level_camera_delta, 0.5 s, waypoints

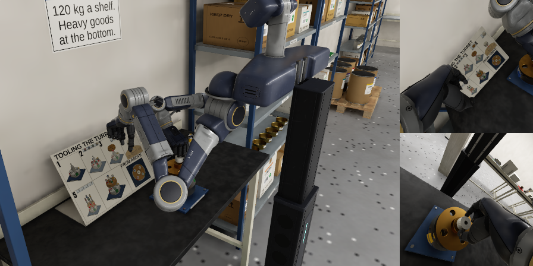R -68 698 1203, 0 100 -1, 79 -1 -61, 24, tips 15 19 125, 15 74 125, 6 44 74, -10 40 66, -21 39 59. L -245 551 1029, 0 100 0, 64 0 -77, 24, tips 15 -19 125, 15 -74 125, 6 -43 74, -10 -40 66, -21 -39 60. Base. Camera 892, 1 44 90, 100 -2 0

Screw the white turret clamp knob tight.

R500500500500501500493t500505500i500497500m500500500r500500500l500500500 L501500501500500500500t500501500i500500500m500500499r500500500l500500500 B500500500
